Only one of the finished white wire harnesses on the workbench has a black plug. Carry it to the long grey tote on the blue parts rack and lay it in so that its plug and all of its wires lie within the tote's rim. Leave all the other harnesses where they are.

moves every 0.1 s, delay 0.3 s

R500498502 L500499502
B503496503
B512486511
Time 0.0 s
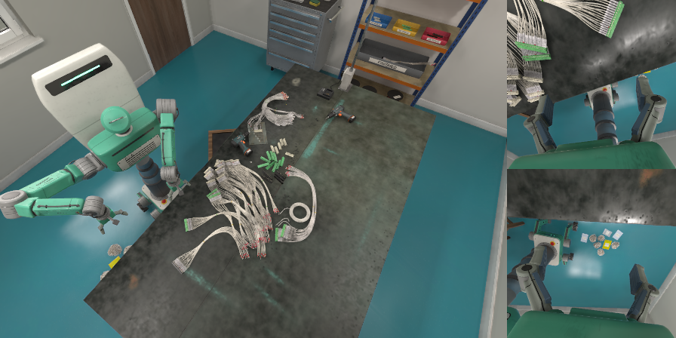C558 R320821369500600500433500426116e235760370 L394834421500600500433500426116e389738495

B523474520
R499502495 L499500495 B530465527
B532462529
B528466525
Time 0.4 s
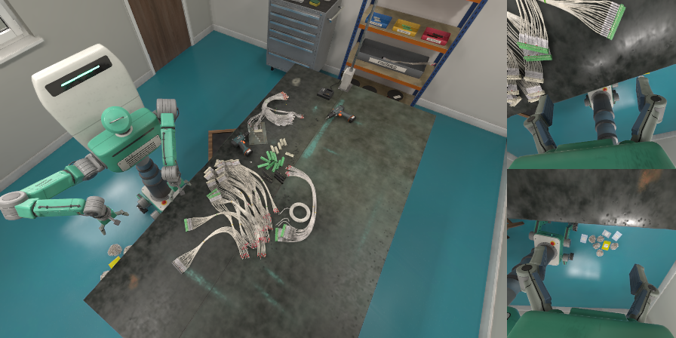C558 R323820366500600499434499425116e237760366 L396834420500600500434500425116e389738493

B520477518
B509491508
hold
hold
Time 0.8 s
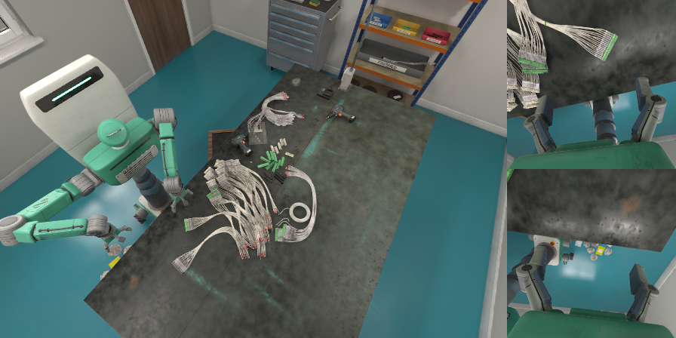C558 R332822344500600501440501420116e247761341 L400835403500600501440501420116e388739479

hold
hold
hold
hold
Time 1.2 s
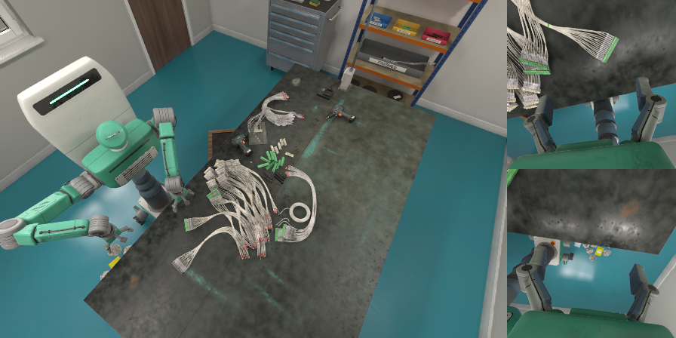C558 R334820346500600500441500419116e251759338 L403834406500600500441500419116e390738479

hold
hold
hold
R503499502500498500500 L502499502499502500460 B500500500
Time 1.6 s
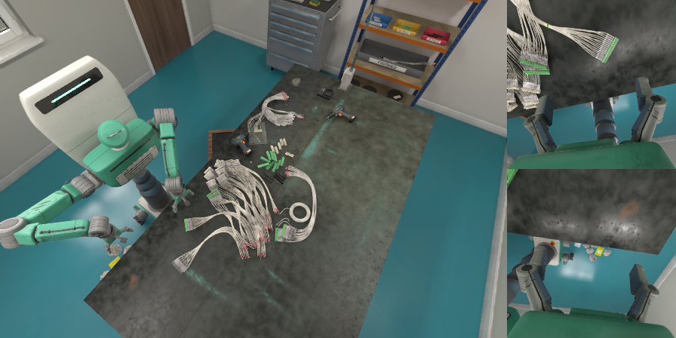C558 R334821345500600500441500419116e250760337 L402834404500600500441500419116e389738478

R505501500500496499500 L503499500498504499460
R509504496499492498500 L505500498497507499460
R512507494499488496500 L508501496495510498500
R517509493499486496500 L511502495493513497460
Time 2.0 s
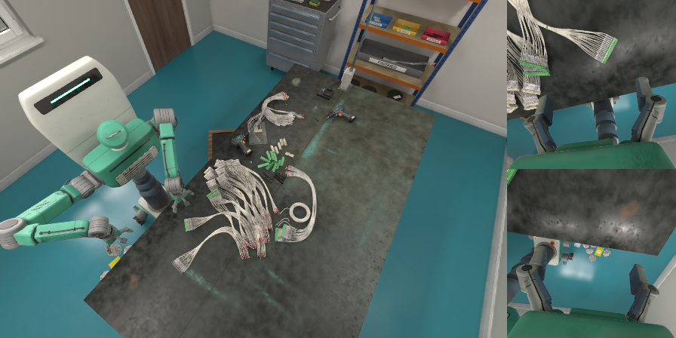C558 R334821344500600500442500418116e250760337 L402835404500600500439500421116e389738478

R519510492499484495500 L512502494493515497469
R520510491499483495500 L513501494493516497500
R519511491499483495500 L513501494492516497500
R519511491498483495500 L513501494492516497500
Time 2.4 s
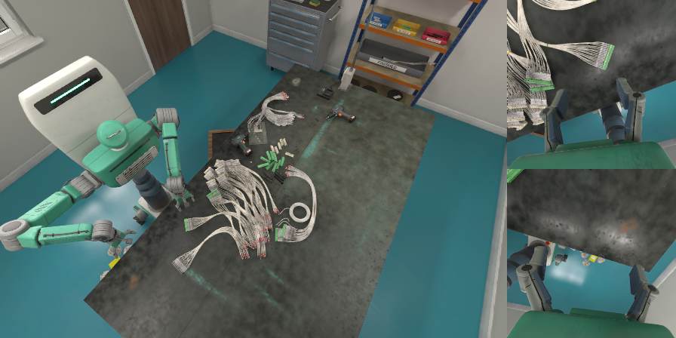C558 R340825341505600500458502409116e253761336 L406836401503600492427496432076e392739479

R519510491498483494500e511512493 L513502494492516497500
R520510492499483494500e511513493 L513502494492516497500
R520511491499483495500e512511494 L512502493492516497500
R520511491499483495500 L512502493493516497500
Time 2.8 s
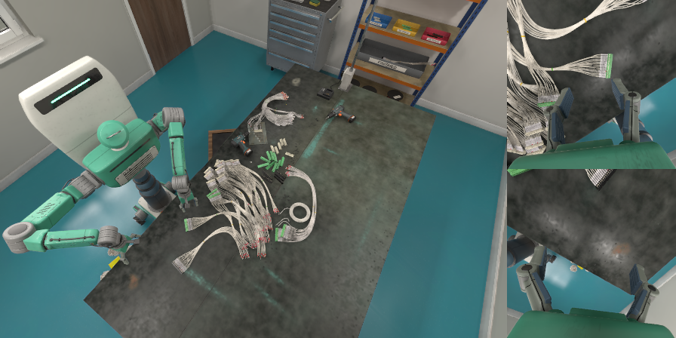C558 R349831336512599500483502401116e258764334 L412837398503598480413493452064e399741482

R519511491499483495500 L513501494493516497500
R519510492499483494500 L513501494492516497500
R519510492498483494500 L512501494492516497500
R519511491498483495500 L512502494492515497500
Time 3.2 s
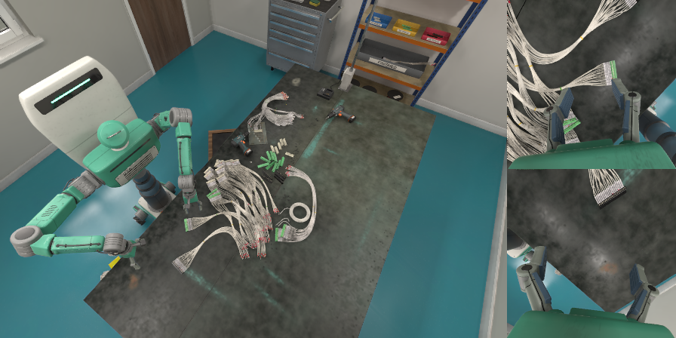C558 R358836332519598504509502400116e263768331 L417838394501595469403493475064e407745485

R519511491499483495500 L512501493492516497500
R520510492499483495500 L513502494493516497500
R519510492499483495500 L512502494493516497500
R519511492499483495500 L512502494492516498500
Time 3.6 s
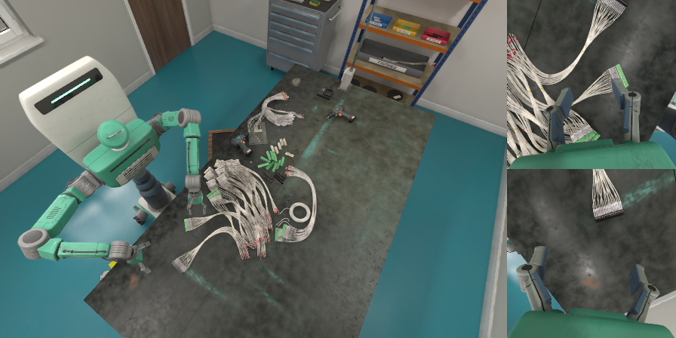C558 R366841327525597507534498406116e269772329 L423840391496591458400496500064e416751489

R519513492499484495500e519519496 L512501494492516498500
R520516494500485496500 L512501494492516497500
R519520495501487498500 L512501494492515497500
R518524498501490499500 L511501495493514497500
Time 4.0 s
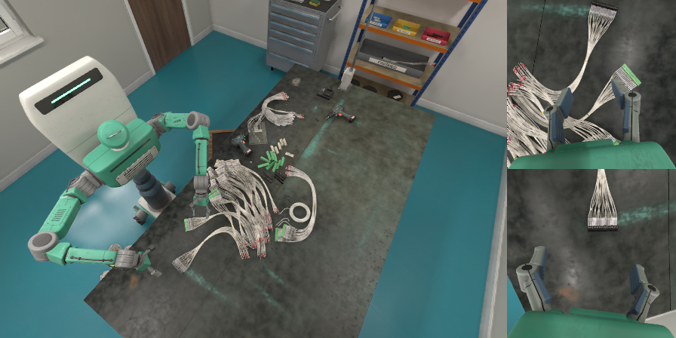C558 R374847323529595513557494418116e275777328 L428841387488586451403501524064e426761493

R517527501502493501500 L510501496493513497500
R514526502503496502500 L508501496494511498500
R511522503503499502500 L507500497496509499500
R507514502501500502500 L504499499497506499500
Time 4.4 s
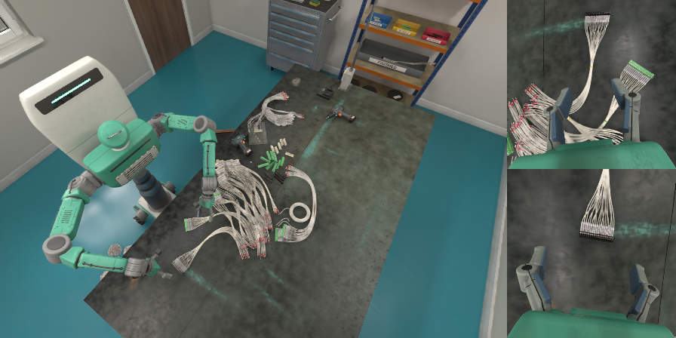C558 R383857321528594520570495429116e285784327 L433842384480581445411508545064e433773496

R504507502500500501500 L501498500498503499500
R501502502
R500500502500500500500
R499498501
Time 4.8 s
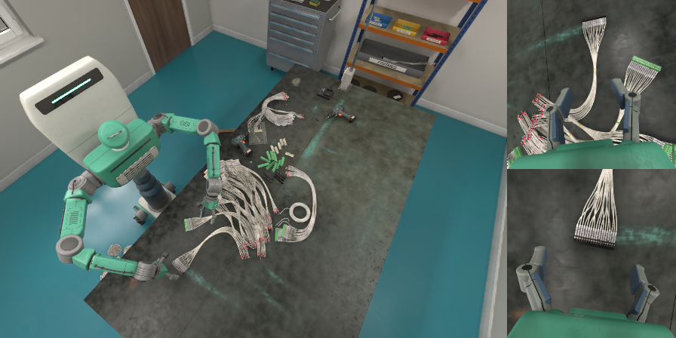C558 R387866321524594524572500431116e294790328 L436843383475579443417513554064e435780496

L500499502
hold
hold
R499497502 L499498502500501500500
R499496502 L499497503
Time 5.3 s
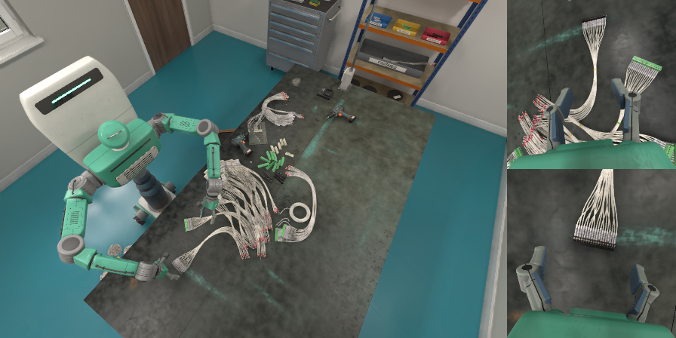C558 R388867321524594525572500431116e295791328 L436843383475578443417513554064e435781496

hold
hold
hold
R501502503
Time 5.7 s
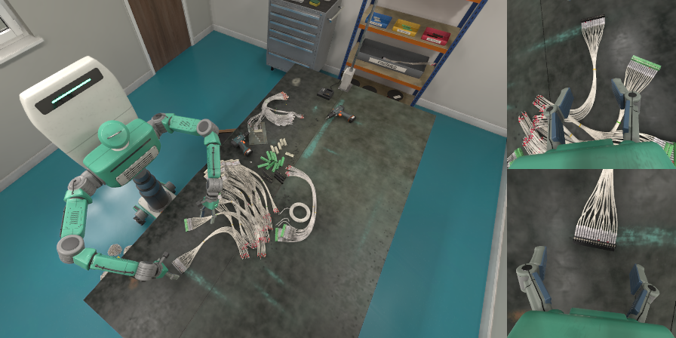C558 R388866321524594525572500431116e295790328 L436843383475579444418513555064e435781496

R504508504
R508518505
R510525506500499500500e517520504
R510525506e517522504
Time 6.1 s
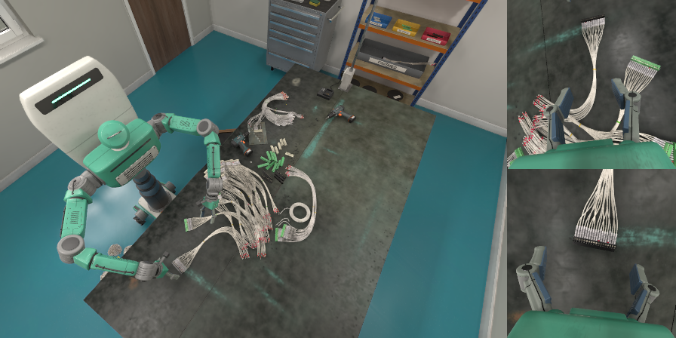C558 R388867322524594525572500431116e295790328 L436842383475579444418513555064e435781496

R508520505
R506512504
R503507503
hold
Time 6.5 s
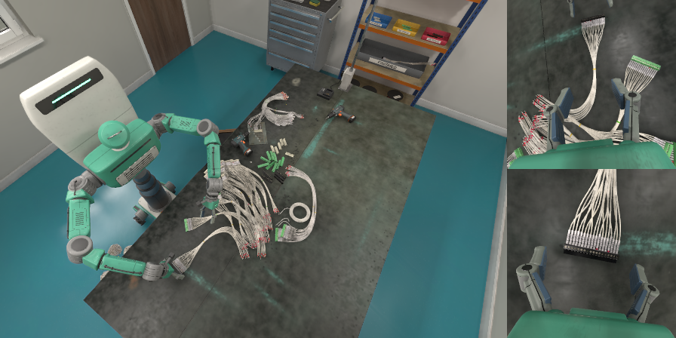C558 R392878323523594525573500431116e301797329 L436843383475579444417513555064e435781496

R500499502
hold
hold
R499498501500500500460
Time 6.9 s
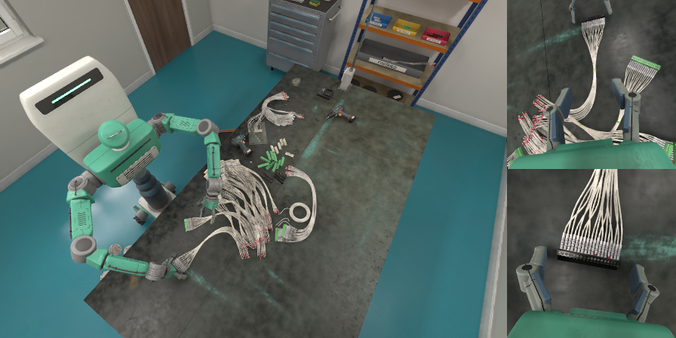C558 R394881324524594525573500431116e303799330 L436842383475579444418513555064e435781496

R499498501500500500460
R500498501500500500460
R500498502
R500498502500500500460
R499498501500500500460
R499499501500500500490
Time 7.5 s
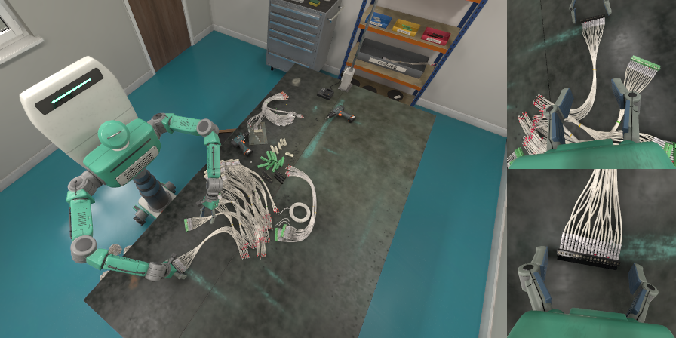C558 R394881324524594525573500431106e303799330 L436843383475579444418513555064e435781496

R499499501500500500490
R499496502500500500490
R498491502 L501499501499501500500
R498481503 L502499500498502499500
R496470505 L504499500498503499500
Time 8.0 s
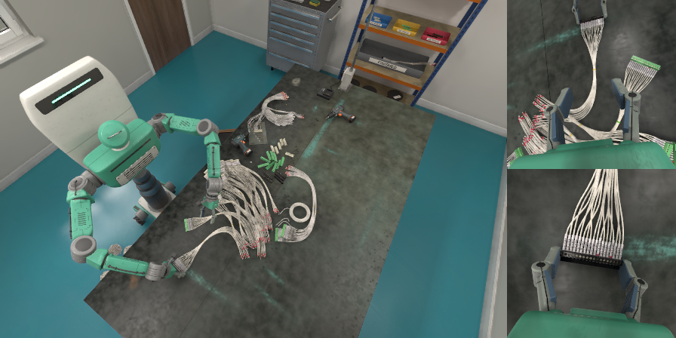C558 R394881324524594525573500431089e303799330 L436842383475579444418513555064e435781496

R496461508499502500500 L505499499497505499500
R495456513498505499500 L506500498497506499500
R496454517497508498500e485472500 L507500498496507499500
R496453520497510497500e485472501 L506500498496507499500
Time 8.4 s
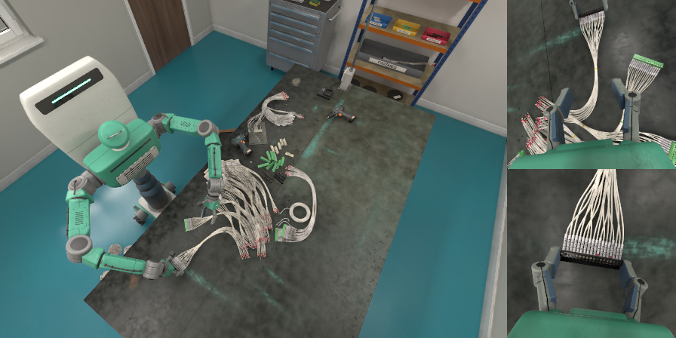C558 R393872325524594525572500431089e301795330 L437843382473577443420515558064e436782496

R497454521497511497500e486472503 L507500498496507498500
R497455522496512497500e489470506 L507500498496507498500
R497457522496512497500e491471508 L506500497496506499500
R497459521497511497500e493473509 L505500498497506499500
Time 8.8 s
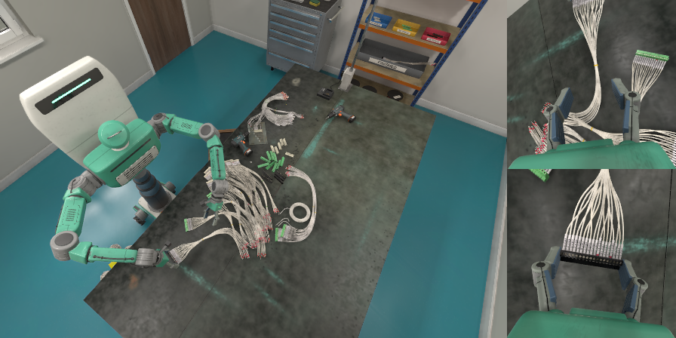C558 R391853332530594517563494423089e294782330 L440843381468575442426519565064e437788495

R498465518497510498500e496478509 L505499499497505499500
R498471515498508498500 L505499499497504499500
R498479511498506499500 L503500500498503499500
R499485507499504499500 L501499500499502499500
